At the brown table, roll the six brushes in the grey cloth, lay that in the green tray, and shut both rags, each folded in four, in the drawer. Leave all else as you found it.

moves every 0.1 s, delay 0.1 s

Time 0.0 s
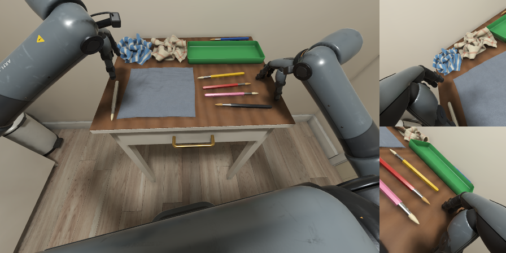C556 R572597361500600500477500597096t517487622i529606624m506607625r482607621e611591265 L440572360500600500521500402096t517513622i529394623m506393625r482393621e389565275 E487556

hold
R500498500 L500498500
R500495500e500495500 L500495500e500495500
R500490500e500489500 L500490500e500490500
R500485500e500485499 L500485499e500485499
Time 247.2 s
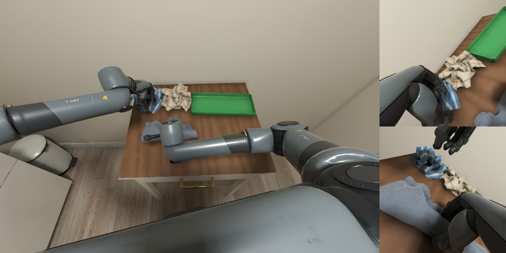C556 R480653343499600502497498600024t517524624i525566625m506564624r486562621e571597306 L453627370500600501469500405035t516479624i526427624m506427625r485427621e390557278 E487556

R500494500
R500493500499500500500r500498500
R501492500m500499500r500498500 L500499500
R501492500t500505499i500497499m500499500r500498500
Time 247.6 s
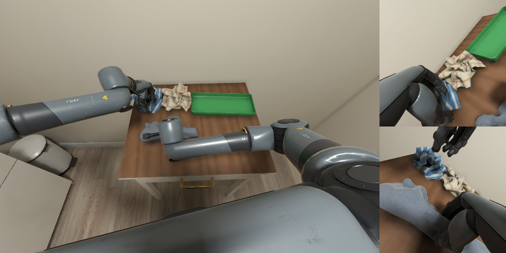C556 R480651342500600500497500600017t517530623i525564624m506562624r486560621e571595307 L454627370500600501469500405035t516479624i526427624m506427625r485427621e390557278 E487556

R500492500499500500500
R500493500t500505499i500497499m500499500
R500494500r500499500
R500496500i500496499m500499500
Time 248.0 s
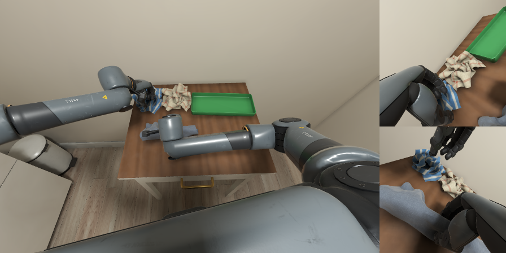C556 R480648342500600499497501600016t517530623i525563624m506562624r486559621e571595307 L453627370500600501469500405035t516479624i526427624m506427625r485427621e390557278 E487556

Rt501505499r500498500
R500499500m500499500
hold
Rm500499500
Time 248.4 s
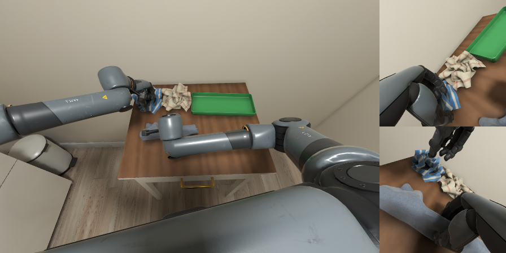C556 R480647343500600500497500600015t517530623i525563624m506561624r486558622e571594307 L453627370500600501469500405035t516479624i526427624m506427625r485427621e390557278 E487556

hold
Rt500506499m500499500
hold
hold
Ri500496500m500498500r500499499
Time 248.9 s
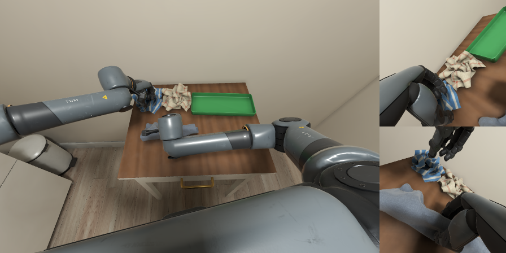C556 R480647343500600500497500600013t517532623i525562624m506561624r486558621e571594307 L453627370500600501469500405035t516479624i526427624m506427625r485427621e390557278 E487556

Rt501505499
Rr500498500
Rr500497500
Rt500503499
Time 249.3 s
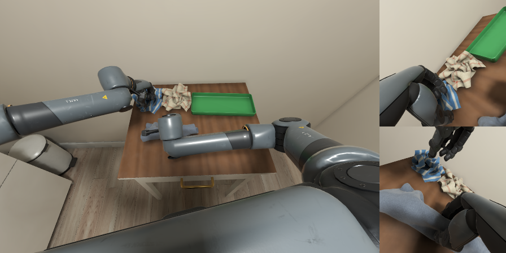C556 R480647343500600500497500600012t517532623i525561625m506559624r486558621e571594307 L453627370500600501469500405035t516479624i526427624m506427625r485427621e390557278 E487556

Rt500502500
Rt500502500i500498500
Rt500502500i500499500
hold
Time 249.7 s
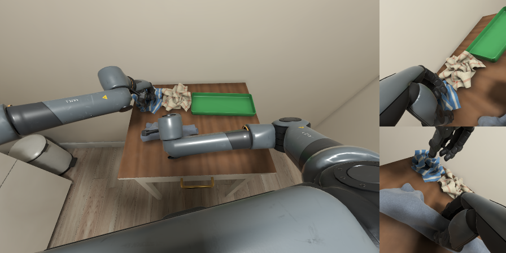C556 R480647343500600500497500600013t517531623i525561625m506559624r487556621e571594307 L453627370500600501469500405035t516479624i526427624m506427625r485427621e390557278 E487556

Rr500498500
Rt500502500
hold
hold
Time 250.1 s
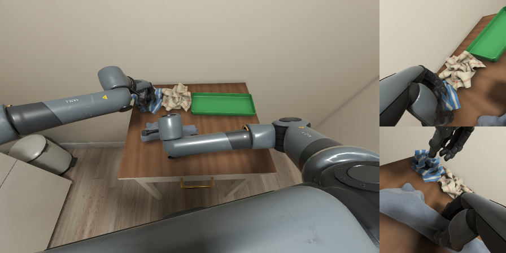C556 R480647343500600500497500600013t517530624i525561625m506559624r487555622e571594307 L453627370500600501469500405035t516479624i526427624m506427625r485427621e390557278 E487556

Rm500499500
Rr500498499
R501498500
R503496501499501500500
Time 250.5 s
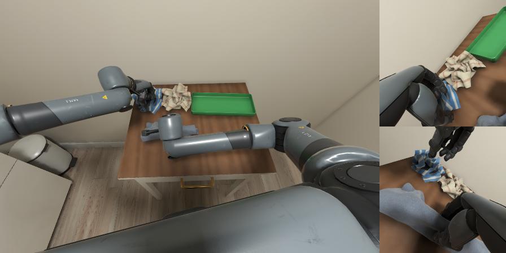C556 R480647343500600500497500600013t517530624i525561625m506559624r487555622e571594307 L453627370500600501469500405035t516479624i526427624m506427625r485427621e390557278 E487556

R505493501498501500500
R507490502497501500500
R511488503497502500500
R516487503496502500500
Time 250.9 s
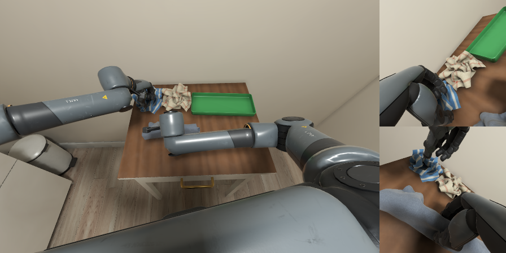C556 R482645343500600497499503600013t517530624i525561625m506558624r487554621e573593308 L453627370500600501469500405035t516479624i526427624m506427625r485427621e390557278 E487556

R520489504495502500500e516490501
R523493505496502500500
R525497506496501500500
R527499506496501500500
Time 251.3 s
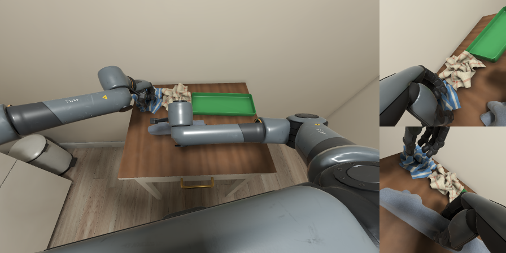C556 R489640345500600491501509600013t517530624i525562625m506558624r487554621e580590307 L453627370500600501469500405035t516479624i526427624m506427625r485427621e390557278 E487556

R526499506496501500500
R526500506496501500500
R527499507496501500500
R527500506496501500500e520486494
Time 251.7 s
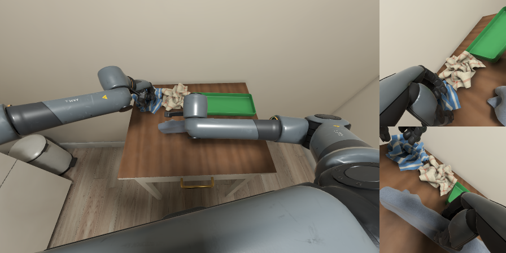C556 R502640347499599485503515599013t517530624i525562625m506558624r487554621e589587304 L453627370500600501469500405035t516479624i526427624m506427625r485427621e390557278 E487556

R527500506496501500500
R526499506496501500500
R526499506496501500500
R526499506496501500500
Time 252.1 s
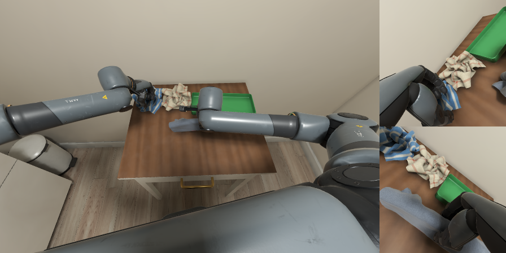C556 R512640350499598479504521598013t517530624i525562625m506558624r487554621e597581301 L453627370500600501469500405035t516479624i526427624m506427625r485427621e390557278 E487556

R527500506496502500500
R527500506496502500500
R527500506496501500500
R526500506496501500500
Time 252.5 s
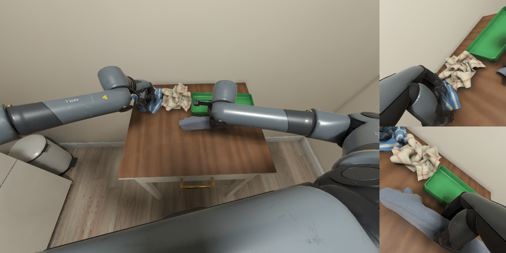C556 R525640352498596472507528596013t517530624i525562625m506558624r487554621e604576297 L453627370500600501469500405035t516479624i526427624m506427625r485427621e390557278 E487556

R526499506496501500500
R526499506496501500500e511484494
R525500508496501500500
R522500511496501500500
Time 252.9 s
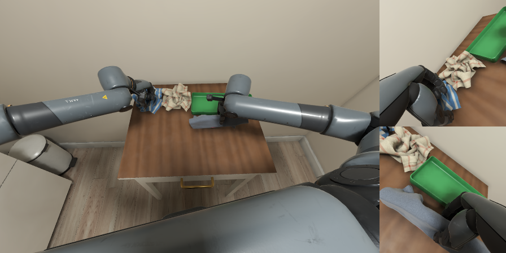C556 R537640355497594466508534594013t517530624i525562625m506558624r487554621e609570294 L453627370500600501469500405035t516479624i526427624m506427625r485427621e390557278 E487556

R517501514495501501500
R513502519495500501500
R510502523495500500500
R507502526495500500500
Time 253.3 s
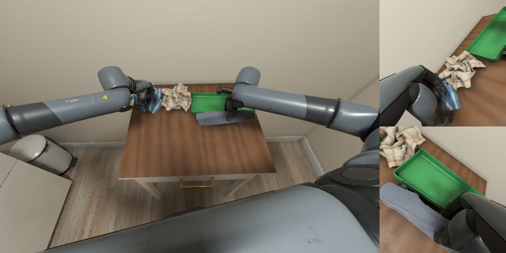C556 R545641361496591460509540591013t517530624i525562625m506558624r487554621e609568295 L453627370500600501469500405035t516479624i526427624m506427625r485427621e389557278 E487556

R504503526496500500500
R502503526
R502503526500500500500
R502504526
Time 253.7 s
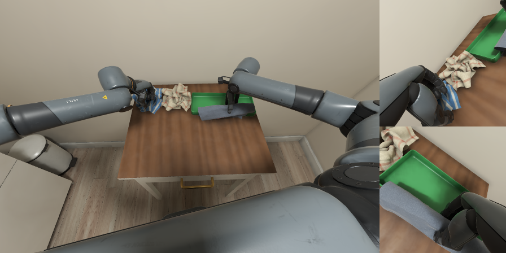C556 R547642372496589454509546588013t517530624i525562625m506558624r487554621e603571301 L453627370500600501469500405035t516479624i526427624m506427625r485427621e390557278 E487556

R501505524
R500507520
R500508516i500498500
R500508512
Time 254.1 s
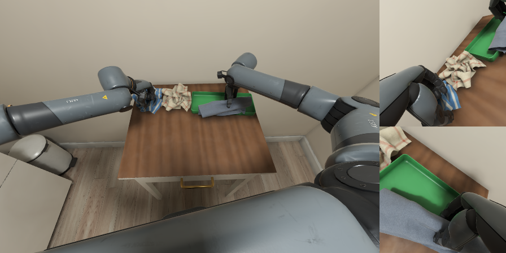C556 R547644383496589454508546588015t516528624i525561625m506558624r487556622e596574307 L453627370500600501469500405035t516479624i526427624m506427625r485427621e390557278 E487556

R501508508
R500506505m500499500
R500502504
Ri500498499r500498500
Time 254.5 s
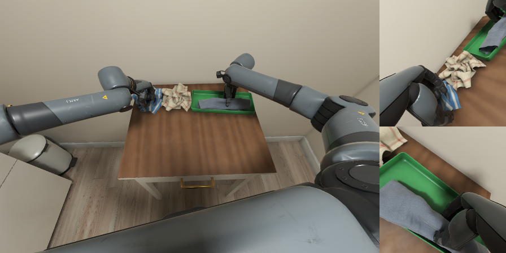C556 R547647387496589454509546589013t517530624i525561625m506558624r487555621e592575309 L453627370500600501469500405035t516479624i526427624m506427625r485427621e390557278 E487556

hold
hold
hold
hold
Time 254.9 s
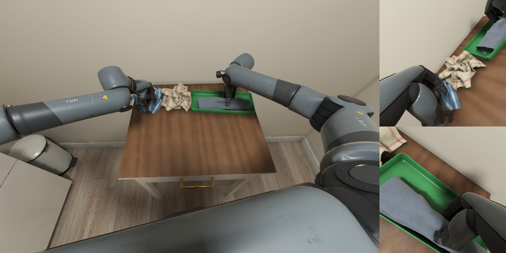C556 R547647387496589455509545589013t517530624i525561625m506558625r487554622e591575309 L453627370500600501469500405035t516479624i526427624m506427625r485427621e390557278 E487556

R500500500
R500501501
R500502502
R500503503
